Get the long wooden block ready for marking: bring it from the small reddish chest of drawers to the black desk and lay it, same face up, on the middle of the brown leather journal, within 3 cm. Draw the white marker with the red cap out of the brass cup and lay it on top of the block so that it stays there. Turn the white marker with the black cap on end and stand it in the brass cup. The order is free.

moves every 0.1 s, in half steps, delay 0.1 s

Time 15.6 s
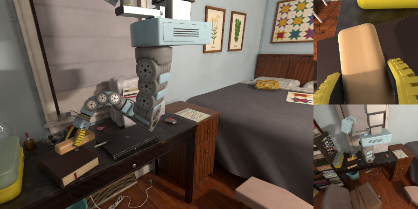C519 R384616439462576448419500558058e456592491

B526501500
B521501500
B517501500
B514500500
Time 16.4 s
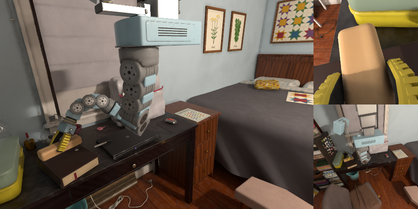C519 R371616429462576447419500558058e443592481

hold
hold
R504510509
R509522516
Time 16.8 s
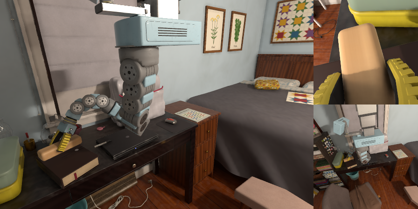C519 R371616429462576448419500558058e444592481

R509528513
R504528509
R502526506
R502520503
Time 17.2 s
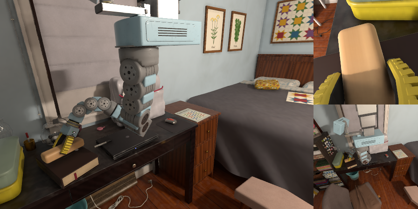C519 R373622431462576447418500558058e447596480

R501510502
hold
hold
hold
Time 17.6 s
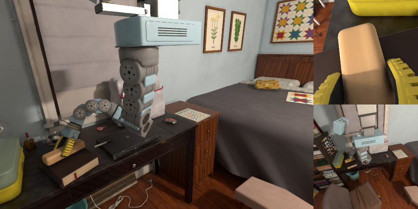C519 R373625432462576448419500558058e448597480

R500502500
R500506500
R500508500
R500506500
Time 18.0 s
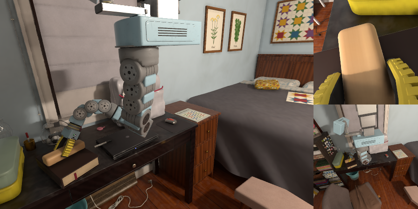C519 R373626432462576447419500558058e448598480

R500506500
R498508501
R500510503
R501496502
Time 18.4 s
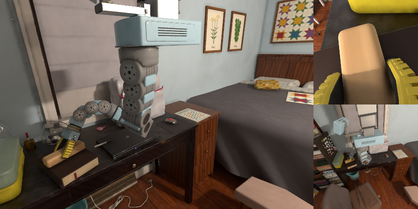C519 R373628431463577448419500558058e449598479

hold
hold
hold
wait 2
R498500501500500500533
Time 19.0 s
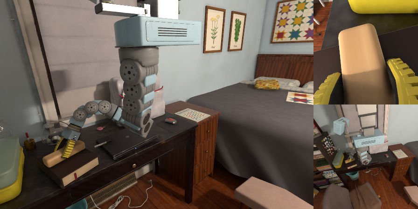C519 R373628432462576448419500558058e449599479

hold
hold
hold
hold
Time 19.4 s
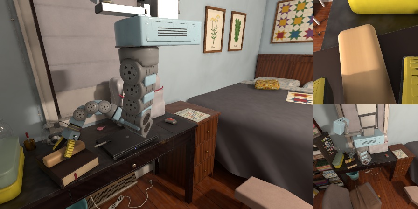C519 R373628432462576447419500558092e449599479

hold
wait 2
R502480503
R502458506
R494444509498506501500
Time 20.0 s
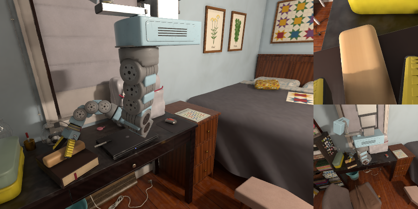C519 R373626432462576448419500558092e449598480

R487440512498512504500
R471452518499522506500
R459470522497530507485
R458482523496534508500e511476505
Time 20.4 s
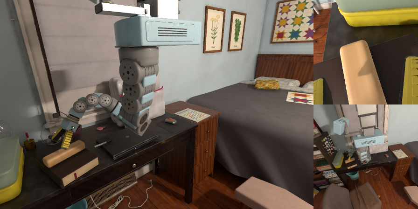C519 R370614435455575452425498566092e447592483

R455486527496536508475
R455492530497536507500
R454494528499536508480e497500490
R453496531497538507500e490514483
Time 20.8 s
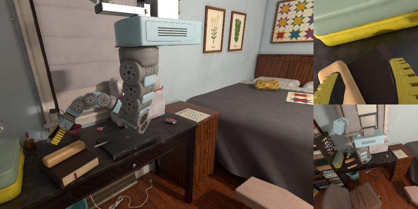C519 R360611441441572464445497583064e447587483

R453498534497538507479e483516480
R453500534499536506500e482508481
R454504535498536504500
R451504538497538502500
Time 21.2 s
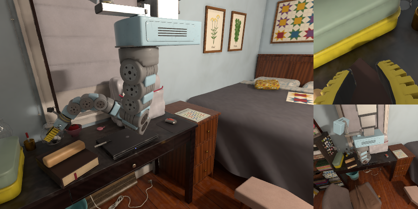C519 R348611449430569483473497596034e442589479

R451504538498538501500
R447504536501538502500e454514467
R447506536501538502500e449520460
R444508535500538503500
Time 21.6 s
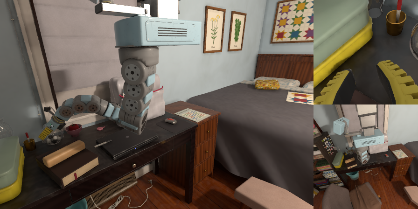C519 R338612457427568499497498600034e435591475

R440510536501538502500
R436508534500538500500
R432508536500536500500
R433508533501534502500
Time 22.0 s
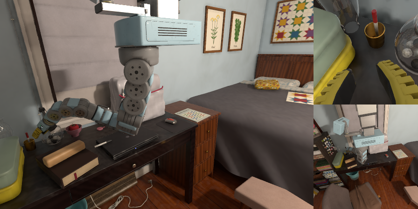C519 R325615465429568518524500597034e422592466

R435506527501530502500
R442504522501526502500
R451504518501520502500
R463504514503516500500
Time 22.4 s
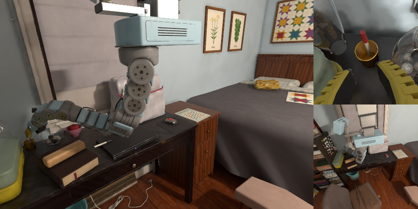C519 R310617471435569532545501589034e407590455

R474504509503512500500
R488502504
hold
hold
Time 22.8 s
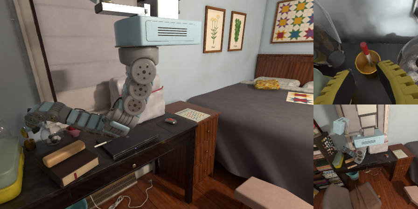C519 R304617473438569538552500586034e400589449

hold
R486510508
R474520516
R465524520
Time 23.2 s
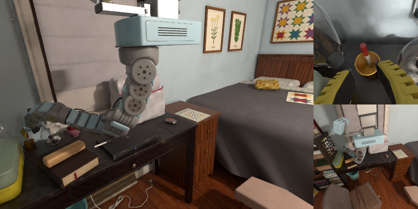C519 R302619475438568538552500585034e397589447

R465530523
R466528517
R472522515
R479518512
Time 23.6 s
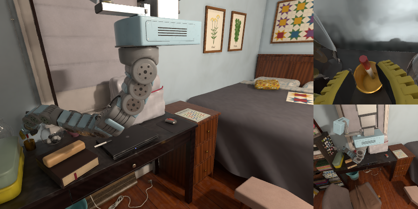C519 R295624479438568538552500585034e391588444

R483510507
R491506504
R498504501
hold
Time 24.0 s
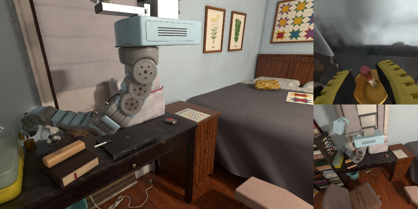C519 R291627481437568538552500585034e387586441

R499502498500500500466
hold
R500500500
hold
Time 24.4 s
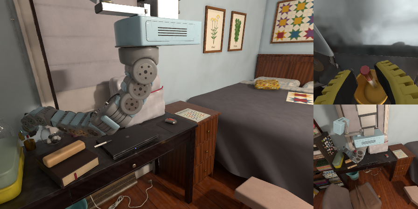C519 R291627481437568538552500585014e387586441

hold
hold
hold
hold
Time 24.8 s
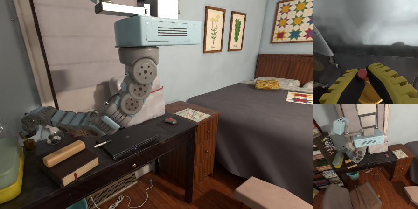C519 R291627481437568538552500585005e387586441

R500478500
R500454500
R500430500
R503416498496502501500
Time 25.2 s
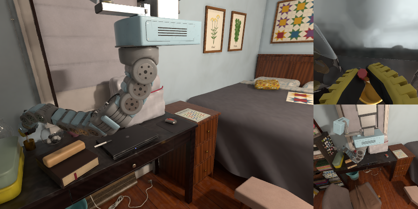C519 R292621481437568538552500585005e387584442

R517426493484508504500
R528440485474512509500
R538462478467514509500
R542470477464514508500
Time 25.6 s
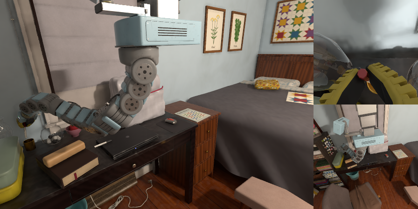C519 R296605478436570533557514581005e390578447

R544476476464514508500
R544484476466514507500
R547490476465514506500
R547492476462512505500
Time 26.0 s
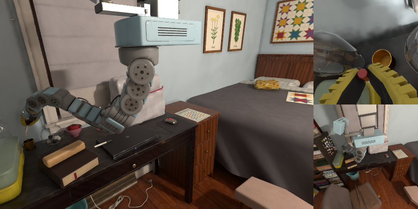C519 R307601473435572523564537567005e400578458

R545494477464512504500
R548498478462514502500
R550500477462514502500
R551504475464514501500
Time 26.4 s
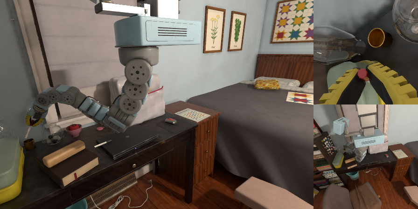C519 R317600467434574510569555546005e409579467

R551506475464514498500
R551504475463514497500e536512526
R551504475463514497500
R551504475463514497500
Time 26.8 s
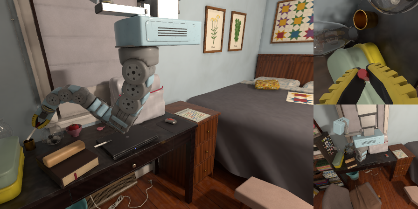C519 R329601462434576498573564522005e417583473

R551506475464514494500e538512522
R553510474464514491500e547498531
R554510476464514491500e549492534
R556508475465514488500e548494529
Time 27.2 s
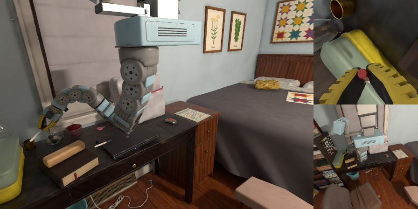C519 R341602456436576485577564496005e426585478

R555508478465514488500e543498526
R554508476466514487500e544496523
R555510478467514485500e540504518
R556512479467512482500e537506518
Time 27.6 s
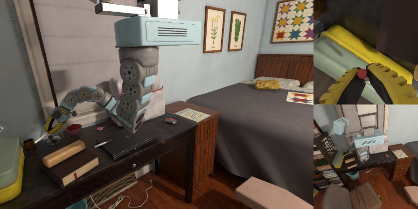C519 R353604451441576474580553472005e437584483

R558512478469512481500e539504516
R556512479469512481500e537506513
R556514479469510478500e538500515
R556514482471510477500e533498515
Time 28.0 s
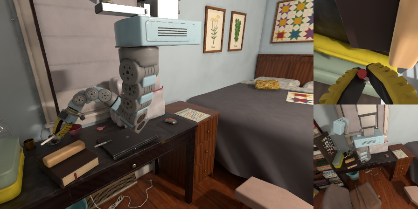C519 R366607446448576461583532454005e445586487

R551512485475510476500e532496514
R545510487478508479500e528492512
R537510490482506481500e523498508
R531514492487504485500
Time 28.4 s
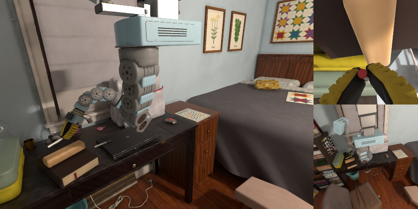C519 R376610443458576450582509444005e453584490

R521520495490502490500
R510524497495500494500
R504516499
R500506500
